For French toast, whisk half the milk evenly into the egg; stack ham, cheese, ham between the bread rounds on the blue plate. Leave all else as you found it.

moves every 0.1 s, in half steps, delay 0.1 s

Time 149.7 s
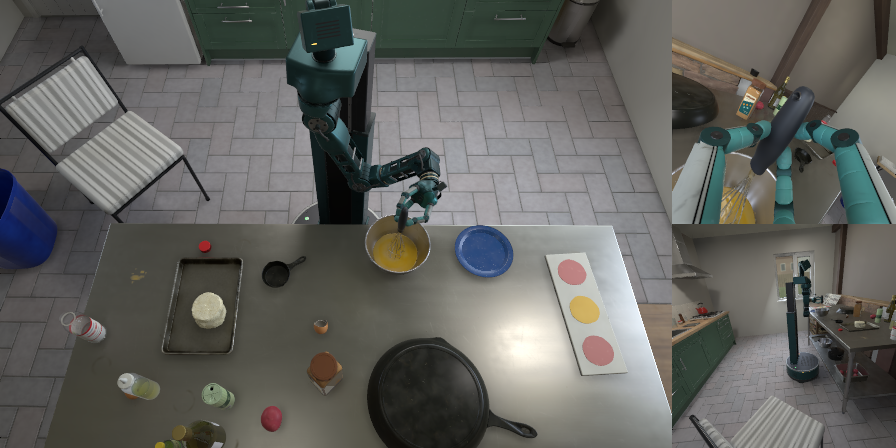C561 R547793418434496425425500566027t500475651i517510650m483510650e519834483

R576498515i500493499m502492498
R512498581i500493499m502492498
R430500595i500493499m502492498
R369498550i500493499m502492498
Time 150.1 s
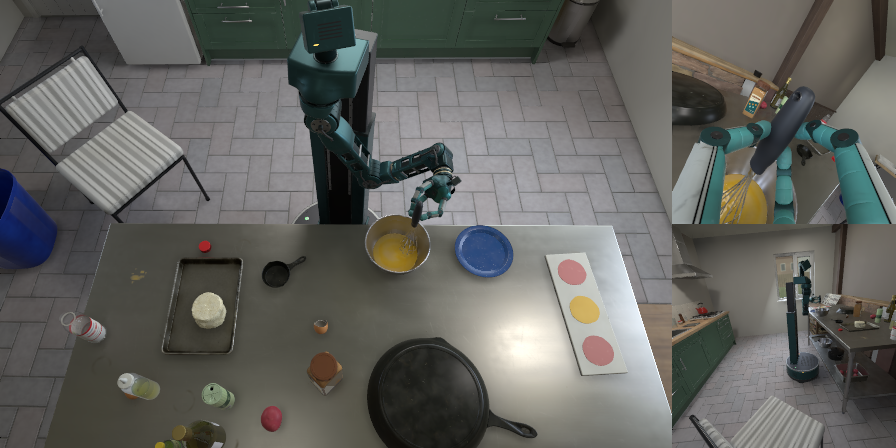C561 R556793426434496425425500566026t500475651i517510650m483510650e526831485

R367498468i500493498m501492498
R412500392i500493498m502492498
R495502366i500493498m502492498
R576502387i500493499m502492498
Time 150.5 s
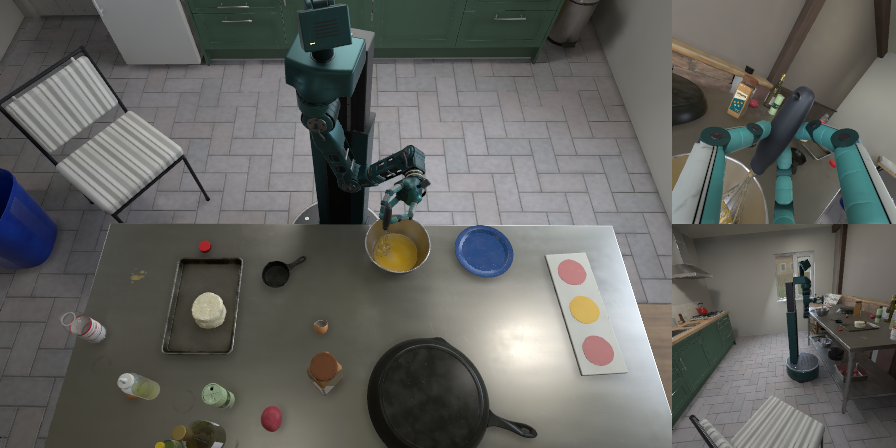C561 R534793416434497425425500566026t500475651i517510650m483510650e510837485

R623500455i500493499m502492498
R631498536i500493499m502492498
R581498604i500493499m502492498
R506498636i500493499m502492498
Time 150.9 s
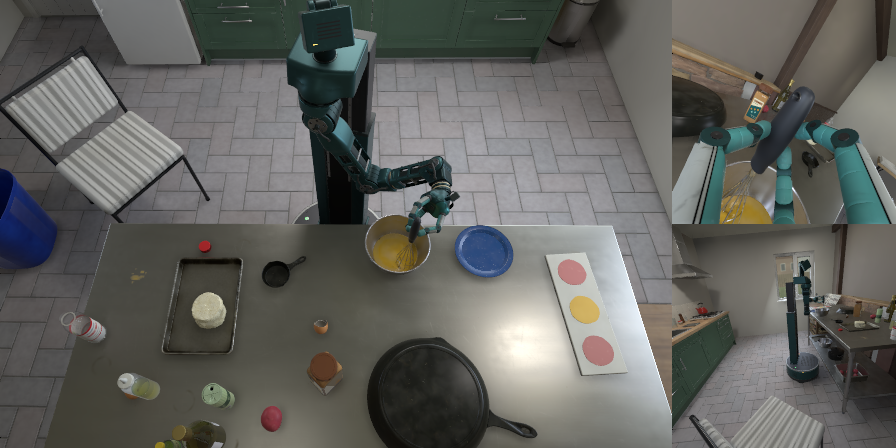C561 R557793413434496425425500566027t500475651i517510650m483510650e525831479

R425500607i500493499m502492498
R370498545i500493499m502492498
R370498463i500493498m502492497
R410500391i500493498m502492497
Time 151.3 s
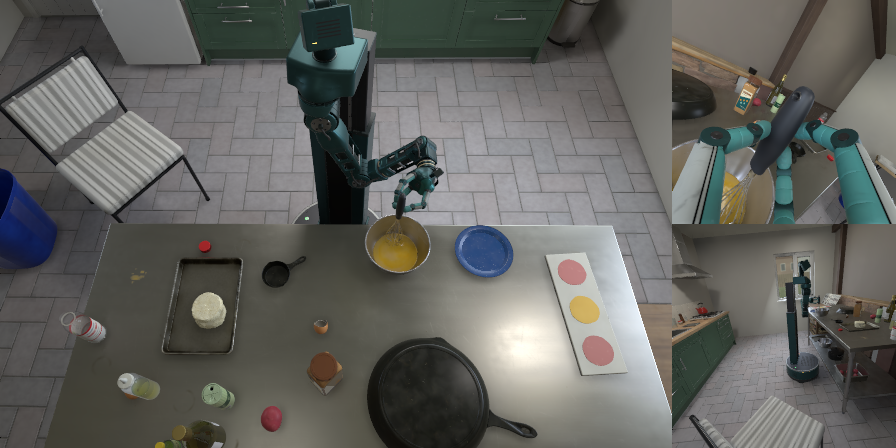C561 R542793429435496424424500565027t500475651i517510650m483510650e517835488

R491500369i500493499m502492498
R573500385i500493499m502492498
R624500453i500493499m502492498
R631500536i500493499m502492498
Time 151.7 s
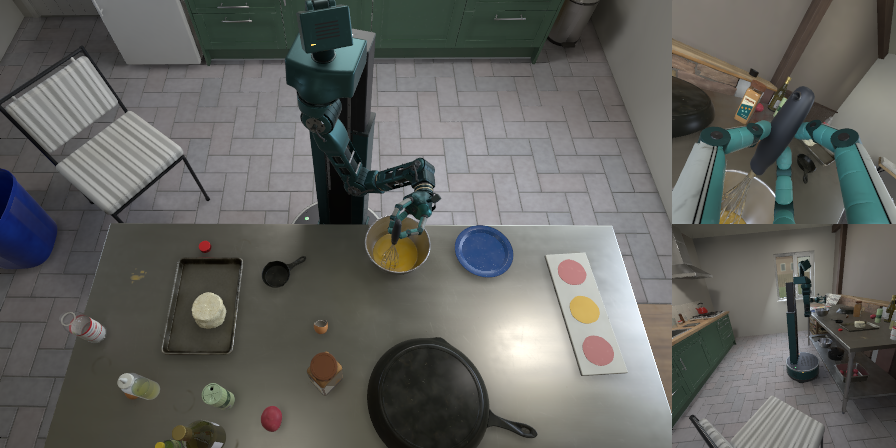C561 R544793406433496425425500567027t500475651i517510650m483510650e516835480

R580498602i500493499m502492498
R502498636i500493499m502492498
R423498607i500493499m502492498
R368498544i500493499m502492498
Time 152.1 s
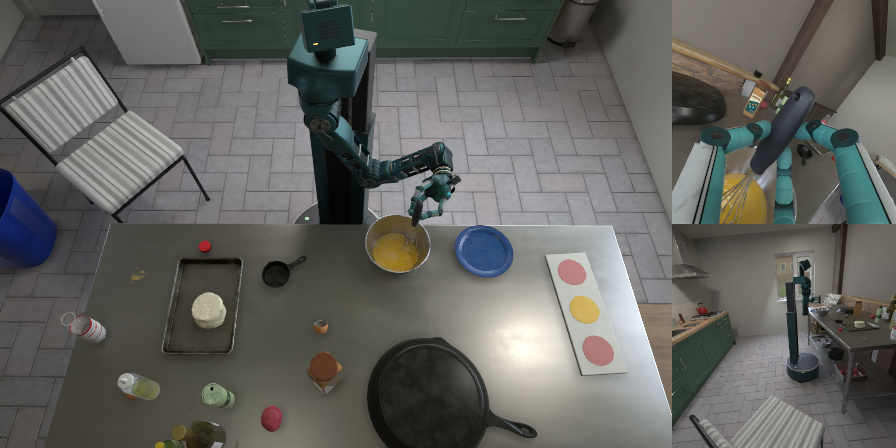C561 R556793427435496424424500565027t500475651i517510650m483510650e526831485

R371500461i500493499m502492498
R412500392i500493499m502492498
R493500370i500493498m502492497
R572500387i500493498m502492497
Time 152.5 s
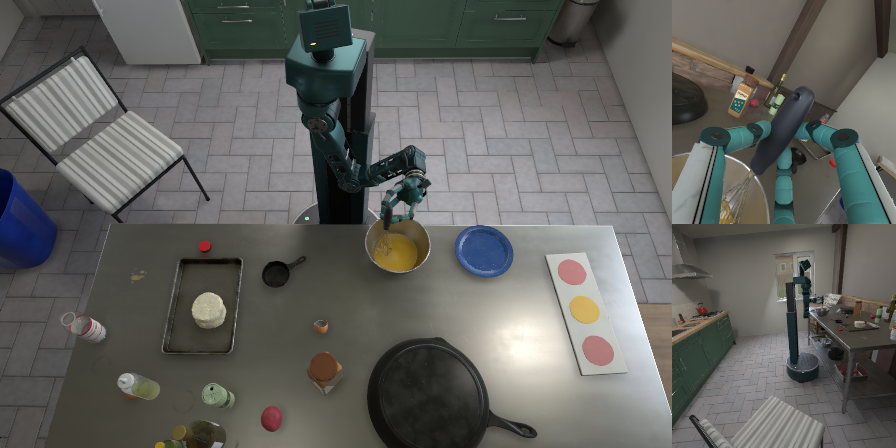C561 R534793417434497425425500566027t500475651i517510650m483510650e510837485

R621500451i500493499m502492498
R632498531i500493499m502492498
R581498601i500493499m502492498
R503498637i500493499m502492498
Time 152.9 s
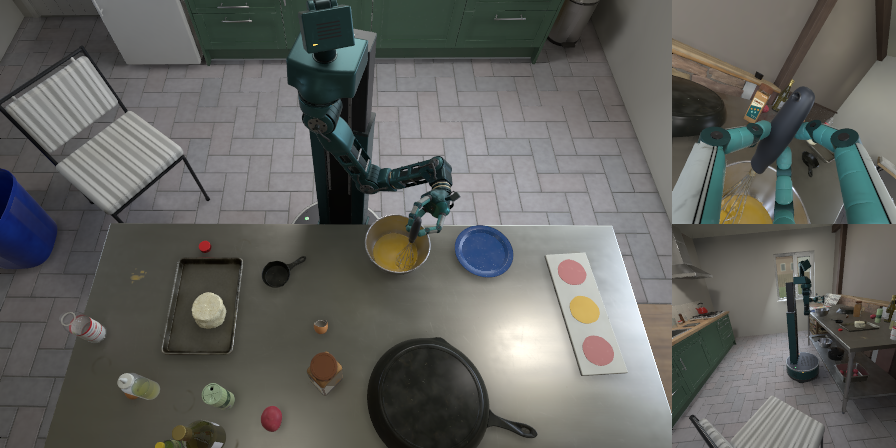C561 R558793412434496425425500566027t500475651i517510650m483510650e525831479

R423498607i500493499m502492498
R368498544i500493499m502492498
R369500460i500493499m502492498
R410500391i500493499m502492498
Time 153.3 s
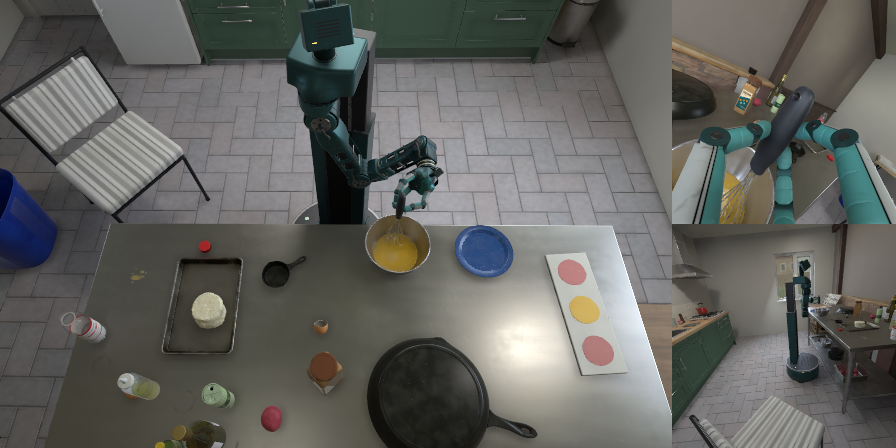C561 R542793429435496424424500565027t500475651i517510650m483510650e517835488

R491500369i500493499m502492498
R572500387i500493498m502492498
R622500454i500493498m502492498
R631498533i500493499m502492498
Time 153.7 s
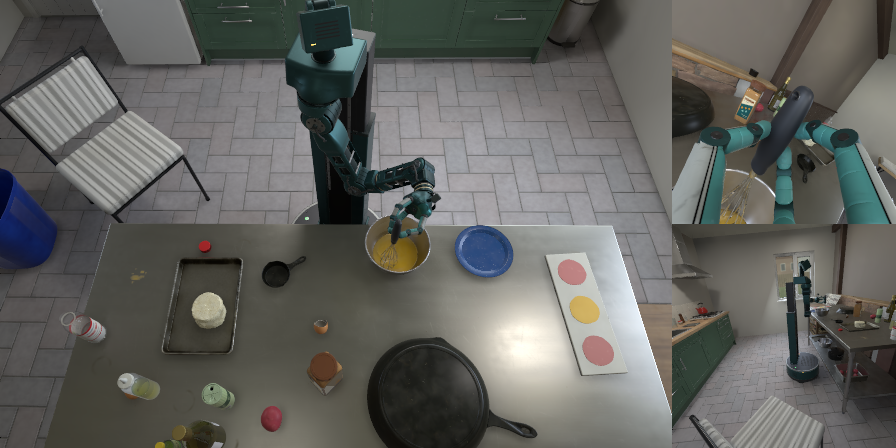C561 R544793407434496425425500567026t500475651i517510650m483510650e516835480

R579498600i500493499m502492498
R503498634i500493499m502492498
R423498607i500493499m502492498
R368498544i500493499m502492498
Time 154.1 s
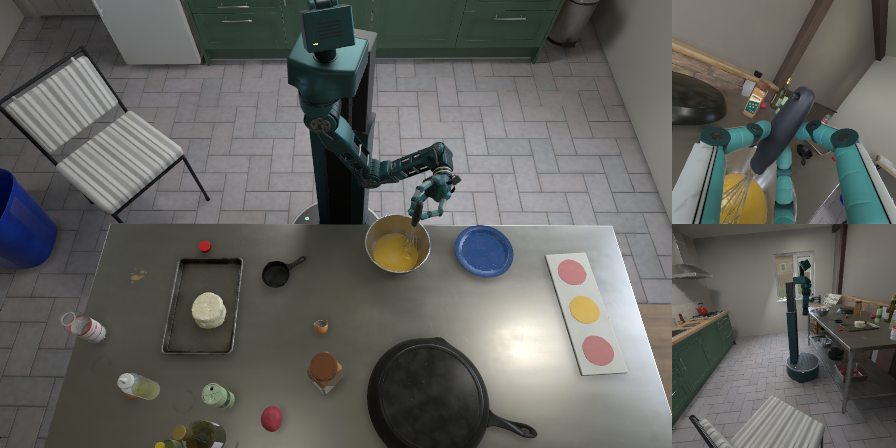C561 R556793427435496424424500565027t500475651i517510650m483510650e526831485

R369500460i500493499m502492498
R410500391i500493498m502492497
R491500369i500493498m502492497
R572500387i500493499m502492498
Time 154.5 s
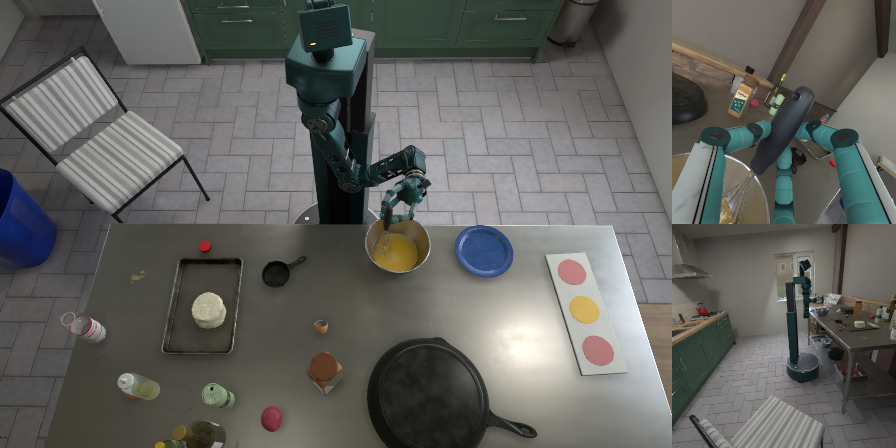C561 R534793417434497425425500566026t500475651i517510650m483510650e510837485

R621498451i500493499m502492498
R631498533i500493499m502492498
R581498601i500493499m502492498
R503498637i500493499m502492498
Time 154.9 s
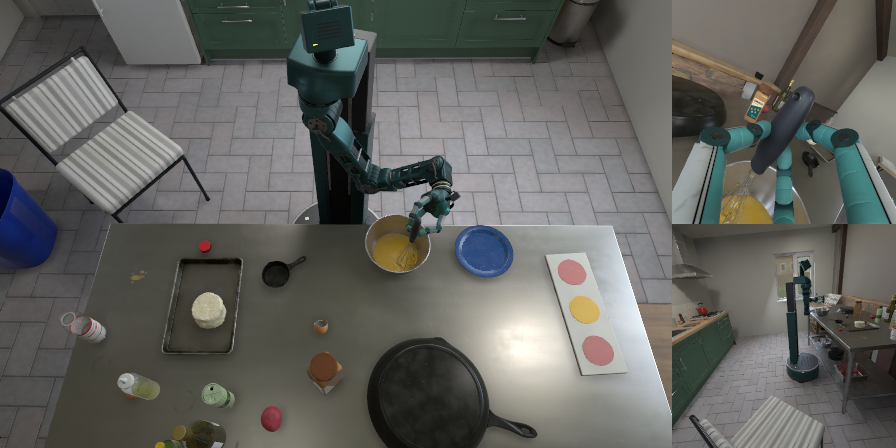C561 R558793413434496425425500566027t500475651i517510650m483510650e525831479

R423498607i500493499m502492498
R367498546i500493499m502492498
R369500460i500493499m502492498
R411500389i500493498m502492498
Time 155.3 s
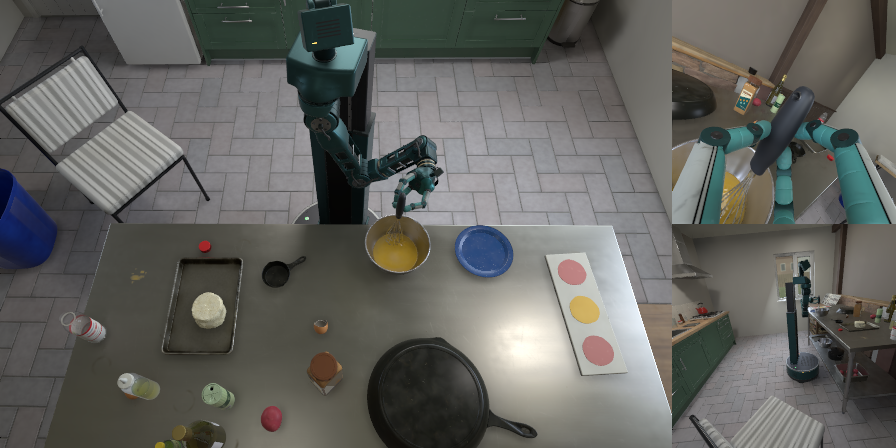C561 R542793430435496424424500565027t500475651i517510650m483510650e517835488

R487500402i500493498m502492498
R564500474i500493498m502492498
R583498522i500493499m502492498
R547498523i500493499m502492498
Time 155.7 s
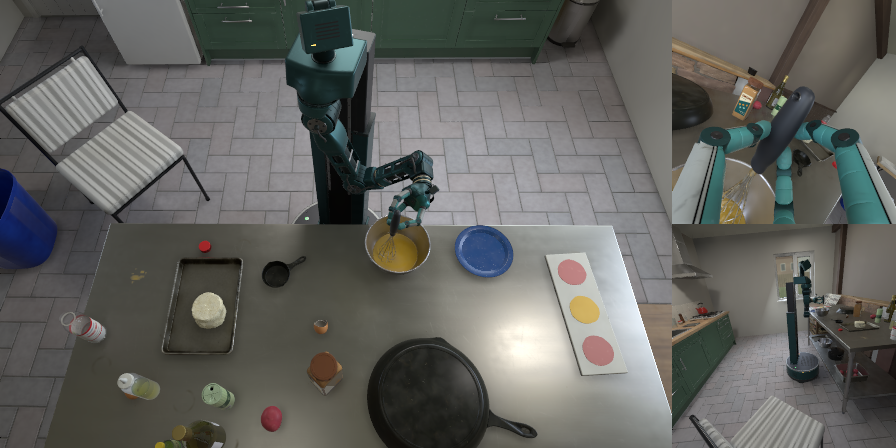C561 R543793417434496425425500566027t500475651i517510650m482510650e514836483

R507498504i500493499m502492498
Ri500493499m502492498
Ri500493499m502492498
Ri500493499m502492498
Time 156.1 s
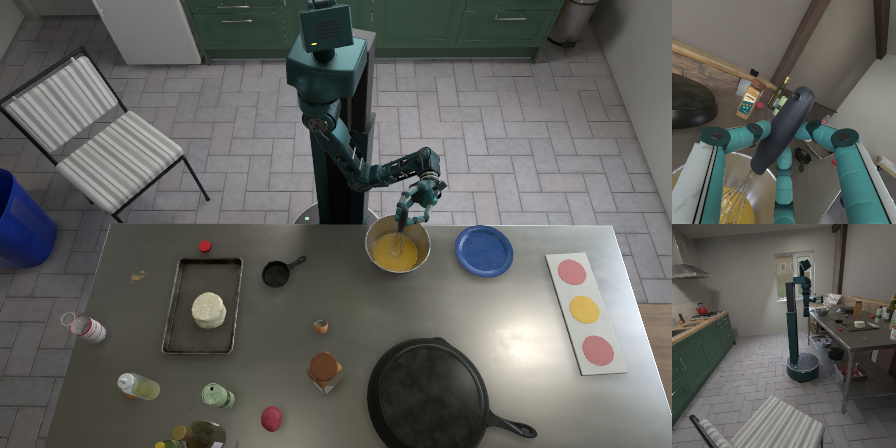C561 R546793418434496425425500566027t500475651i517510650m483510650e519834483

Ri500493499m502492498
Ri500493499m502492498
Ri500493499m502492498
Ri500493499m502492498
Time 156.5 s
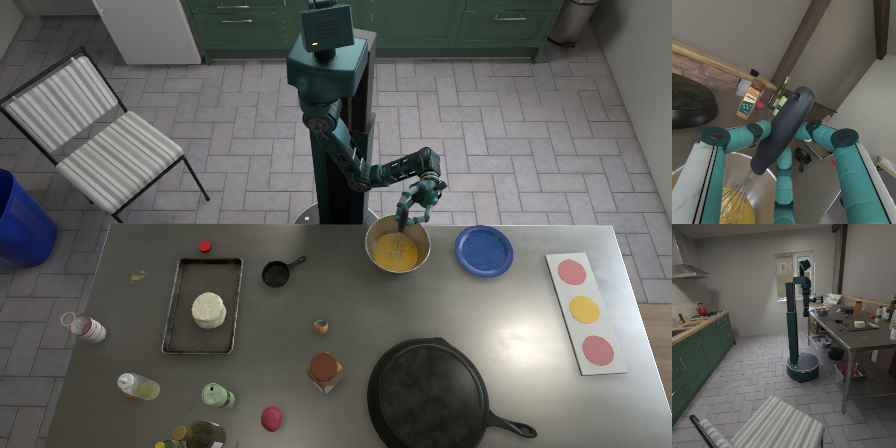C561 R546793418434496425425500566027t500475651i517510650m483510650e519834483

Ri500493499m502492498
Ri500493499m502492498
Ri500493498m502492498
R499500502i500493498m502492498
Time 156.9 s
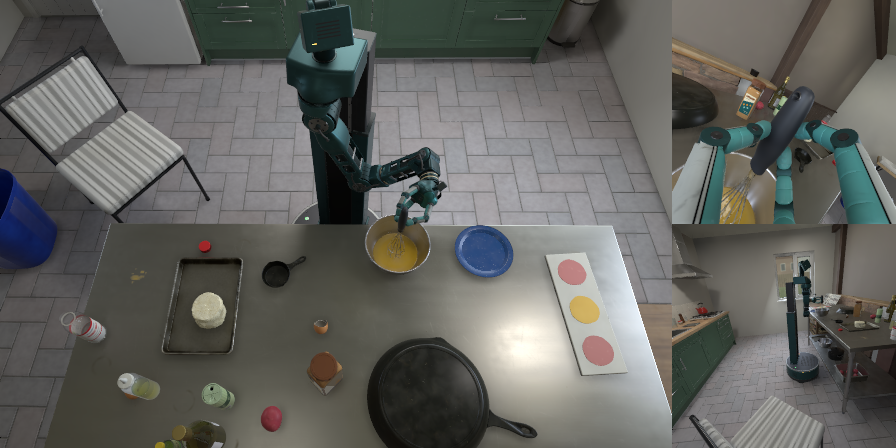C561 R546793418434496425425500566027t500475651i517510650m483510650e519834483

Ri500493499m502492498
Ri500493499m502492498
R510498518i500493499m502492498
R533498564i500493499m502492498
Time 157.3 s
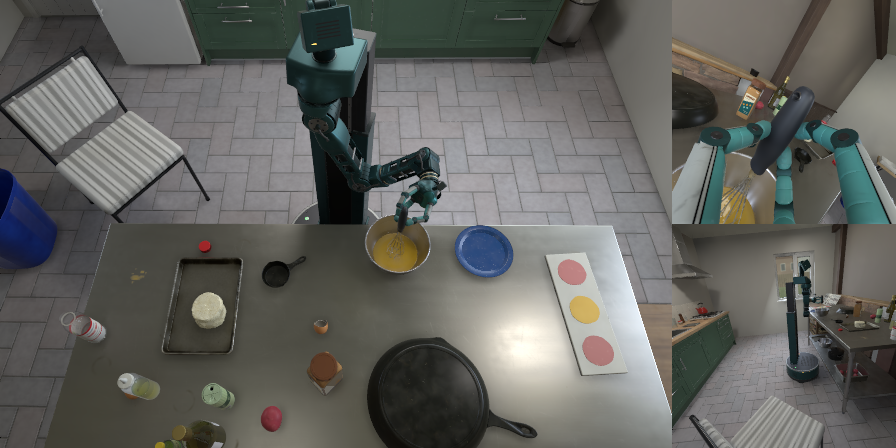C561 R546793419434496425425500566027t500475651i517510650m483510650e518834483

R529498573i500493499m502492498
R475500506i500493499m502492498
R436500422i500493499m502492498
R455500365i500493498m502492498
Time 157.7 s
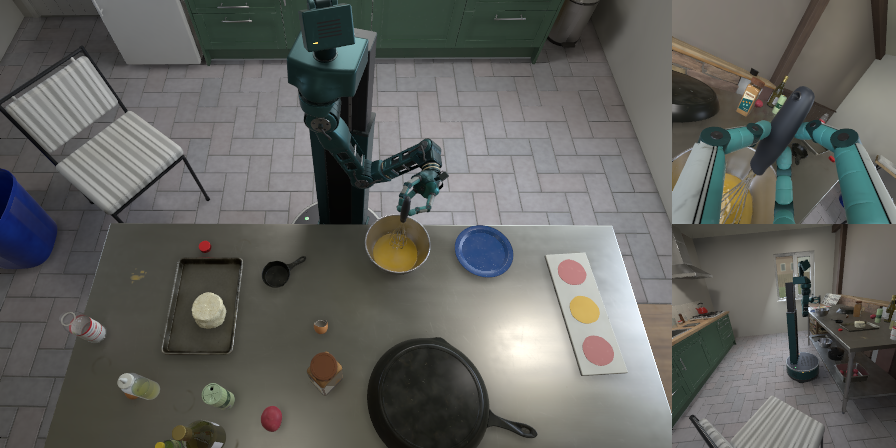C561 R546793425434496425425500566027t500475651i517510650m483510650e519834486

R504500389i500493498m502492498
R548500492i500493498m502492498
R551500596i500493499m502492498
R505498645i500493499m502492498
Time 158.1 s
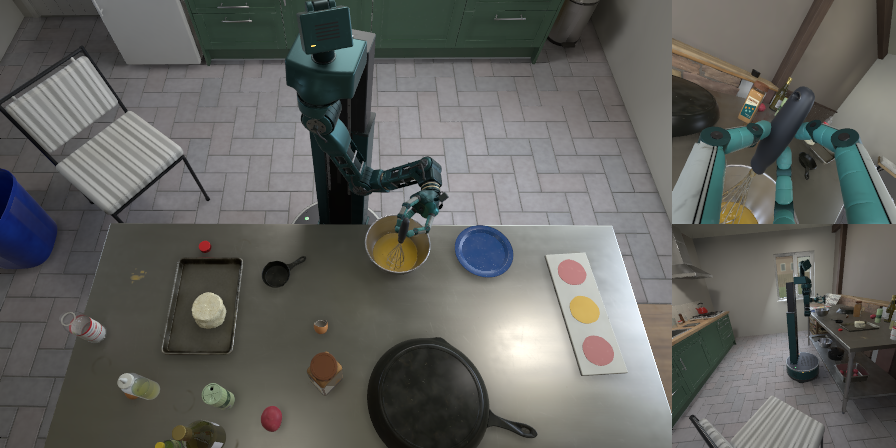C561 R548793412434496425425500566027t500475651i517510650m483510650e520833480

R458498604i500493499m502492498
R446498487i500493499m502492498
R479500392i500493499m502492498
R538502361i500493499m502492498
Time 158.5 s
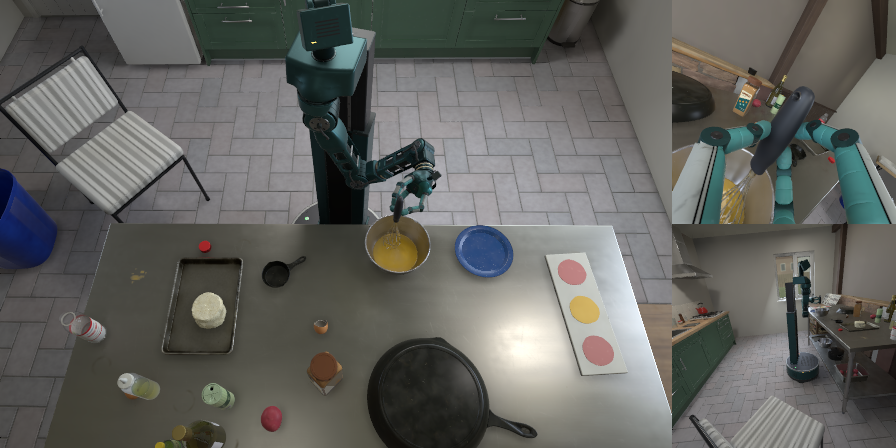C561 R542793424434496425425500566027t500475651i517510650m483510650e516836486

R571502415i500493499m502492498
R546498524i500493499m502492498
R487498606i500493499m502492498
R421498618i500493499m502492498
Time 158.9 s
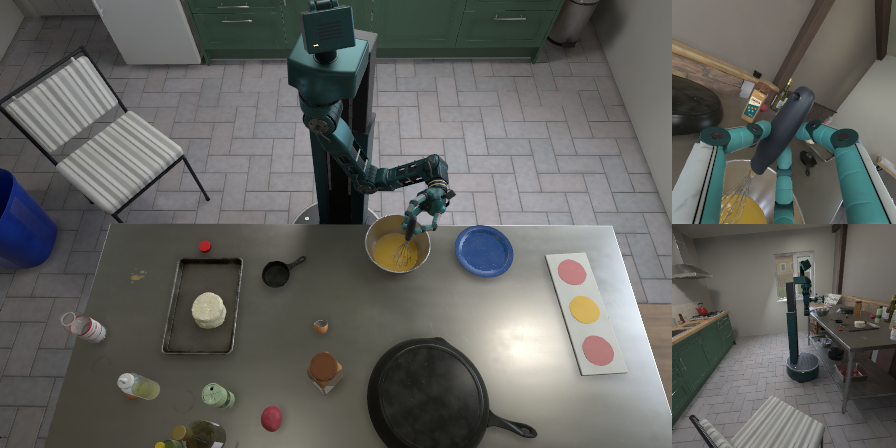C561 R552793415434496425425500566027t500475651i517510650m483510650e523832480

R405498560i500493498m502492497
R464500463i500493498m502492497
R545500403i500493499m502492498
R611502407i500493499m502492498
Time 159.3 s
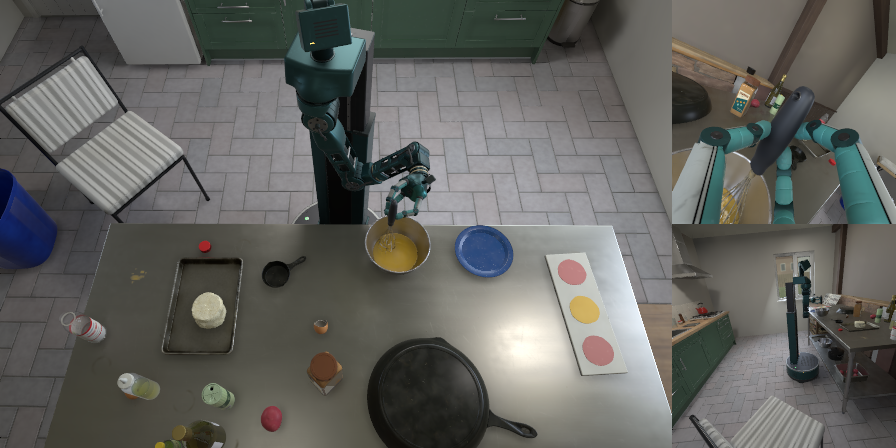C561 R540793421434496425425500566027t500475651i517510650m483510650e513837486

R607502466i500493499m502492498
R524498544i500493498m502492498
R428498580i500493499m502492498
R366498555i500493499m502492498
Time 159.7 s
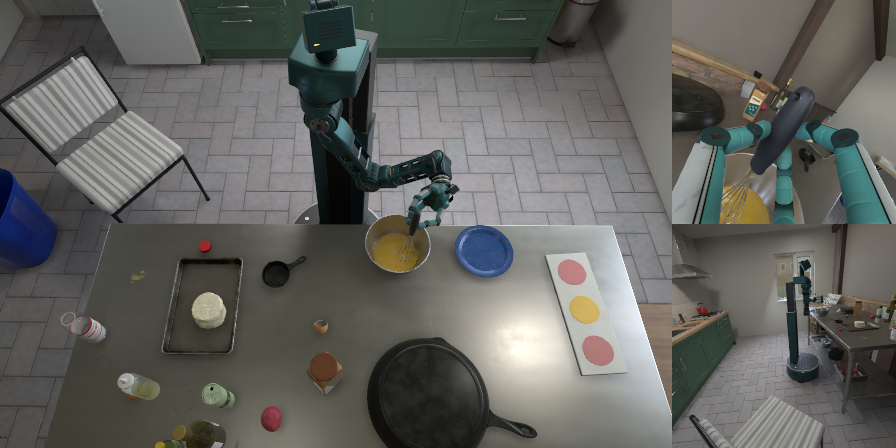C561 R553793418434496425425500566027t500475651i517510650m483510650e525831482

R387498499i500493499m502492498
R491500451i500493499m502492498
R593500443i500493498m502492498
R644500485i500493498m502492498
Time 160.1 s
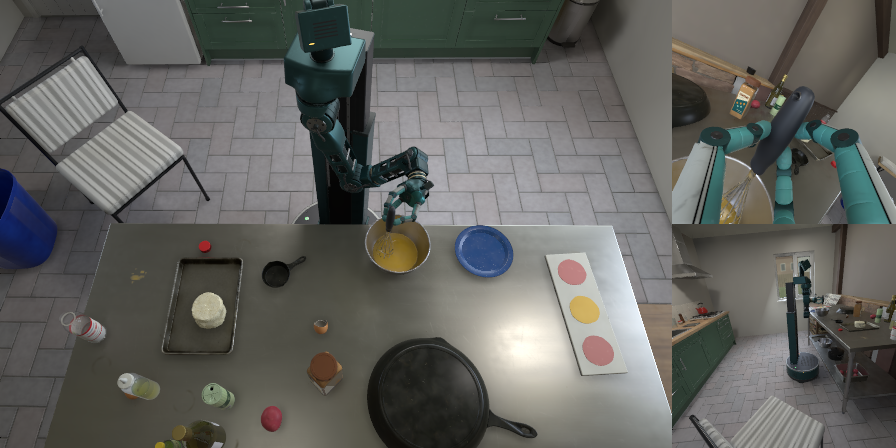C561 R540793417434497425425500566027t500475651i517510650m483510650e512837484

R607500530i500493499m502492498
R494498551i500493499m502492498
R393498527i500493499m502492498
R357498471i500493499m502492498
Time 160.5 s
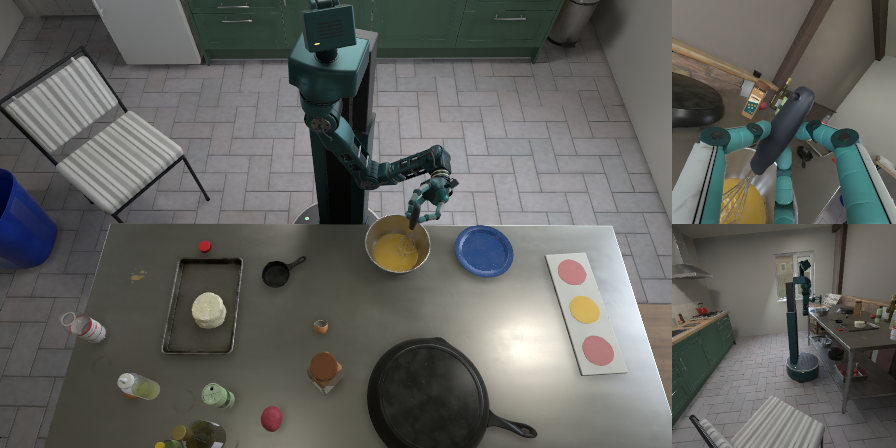C561 R552793422434496425425500566027t500475651i517510650m483510650e525832484

R406498438i500493499m502492498
R519500455i500493499m502492498
R608500505i500493499m502492498
R630500568i500493499m502492498
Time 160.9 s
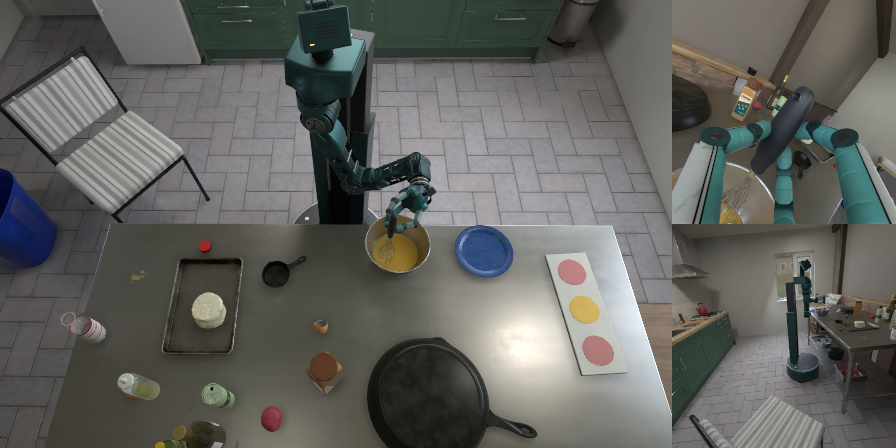C561 R542793414434497425425500566027t500475651i517510650m483510650e514836482

R570500587i500493498m502492498
R464498539i500493498m502492498
R394498461i500493499m502492498
R395500396i500493499m502492498
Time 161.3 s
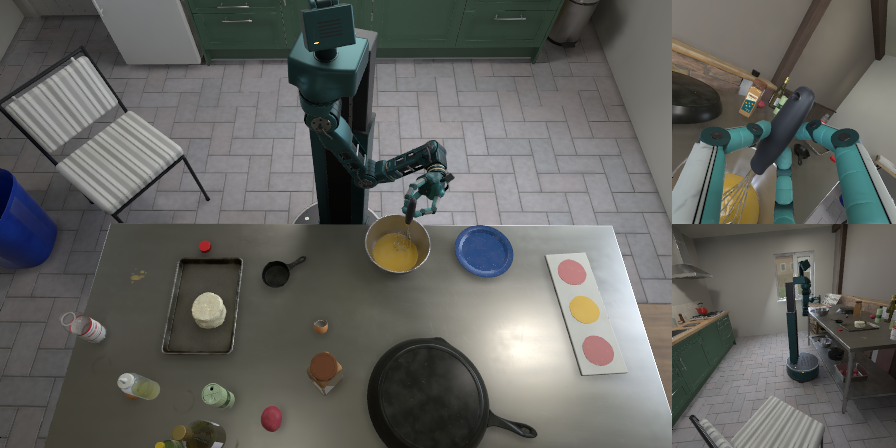C561 R549793424434496425425500566027t500475651i517510650m483510650e522833486

R455500398i500493499m502492498
R542500475i500493499m502492498
R590500564i500493499m502492498
R569498627i500493499m502492498
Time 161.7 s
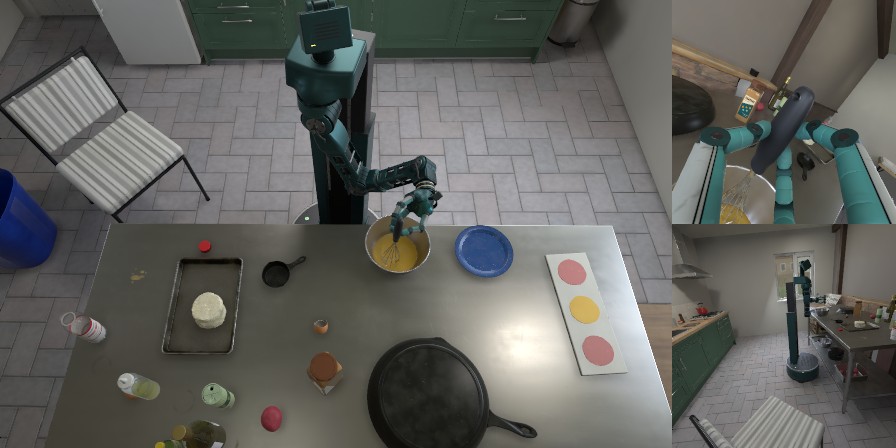C561 R545793412434496425425500566027t500475651i517510650m483510650e517835480

R509498610i500493499m502492498
R449498513i500493498m502492497
R434500413i500493498m502492498
R470500360i500493498m502492498
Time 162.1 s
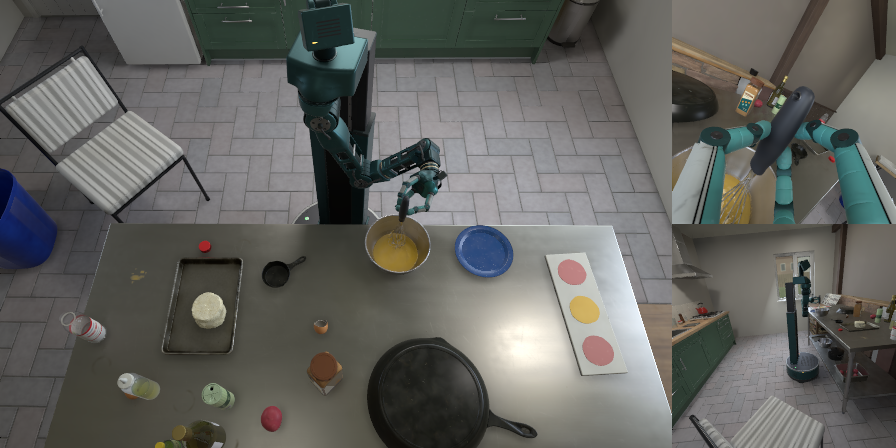C561 R545793425434496425425500566027t500475651i517510650m483510650e519834486

R521502392i500493499m502492498
R551500502i500493499m502492498
R538498600i500493499m502492498
R484498641i500493499m502492498
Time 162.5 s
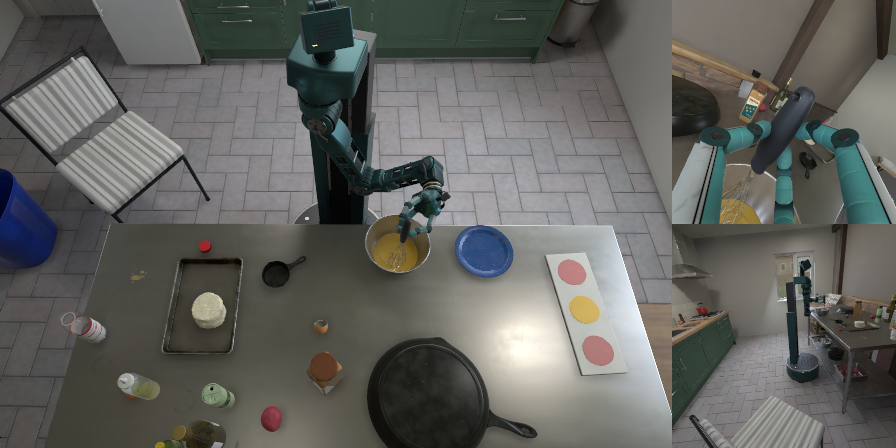C561 R549793413434496425425500566027t500475651i517510650m483510650e521833480

R443498597i500493499m502492498
R450500482i500493499m502492498
R495500392i500493499m502492498
R555502369i500493499m502492498
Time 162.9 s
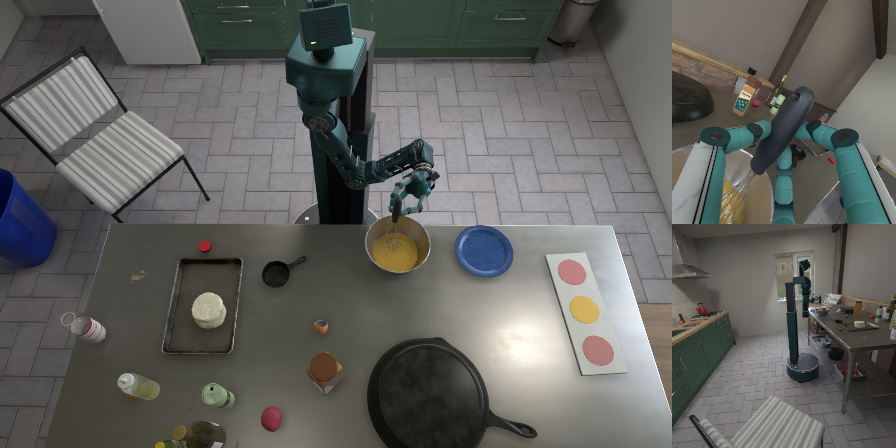C561 R542793423434496425425500566027t500475651i517510650m483510650e515836486

R573500418i500493499m502492498
R523500512i500493499m502492498
R468498572i500493498m502492498
R460498560i500493498m502492498
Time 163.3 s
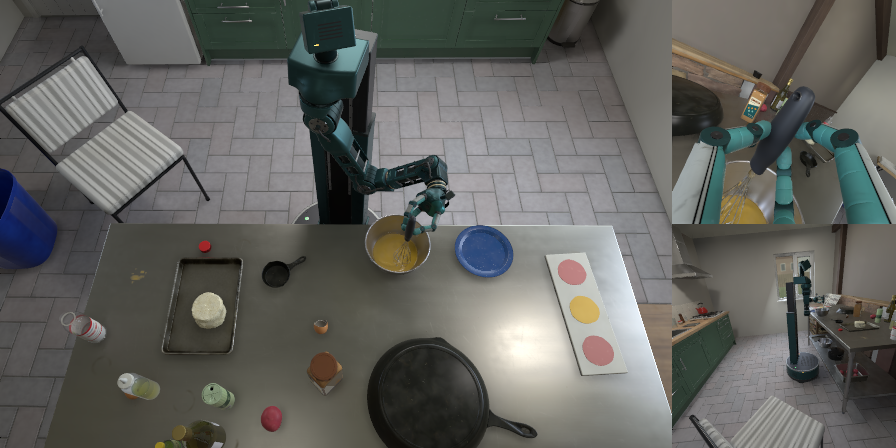C561 R550793413434496425425500566027t500475651i517510650m483510650e522832480

R480498520i500493499m502492498
Ri500493499m502492498
Ri500493499m502492498
Ri500493499m502492498
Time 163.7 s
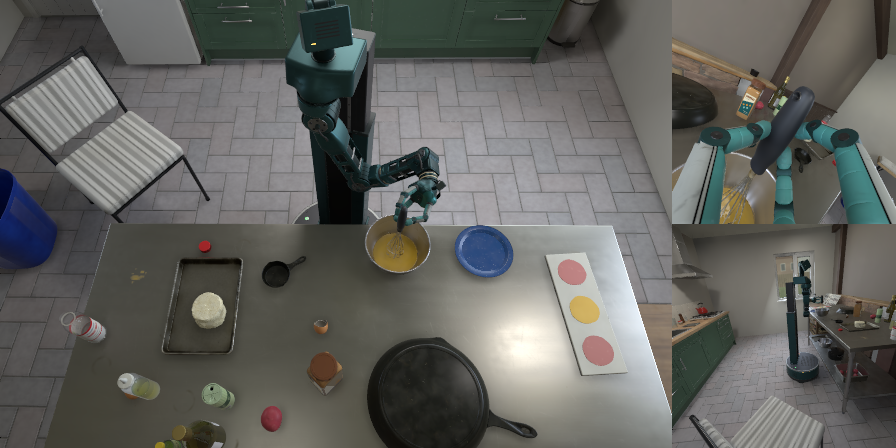C561 R546793418434496425425500566027t500475651i517510650m483510650e518834483

Ri500493499m502492498
R495496504i499493499m502492498
R496498502i499493498m502492498
Ri500493498m502492498
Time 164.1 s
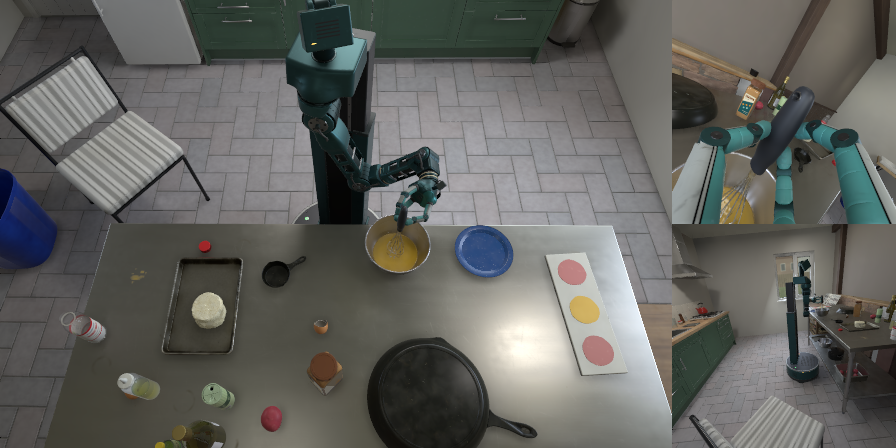C561 R546793419434496425425500566027t500475651i517510651m483510650e518834483

Ri500493498m502492498
Ri500493499m502492498
Ri500493499m502492498
Ri500493499m502492498
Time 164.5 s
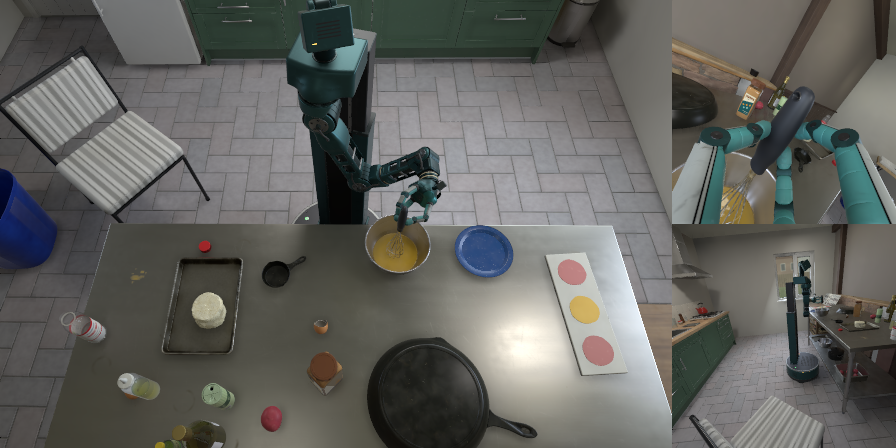C561 R546793419434496425425500566027t500475651i517510650m483510650e518834483

Ri500493499m502492498
Ri500493499m502492498
Ri499493499m502492498
Ri499493498m502492498
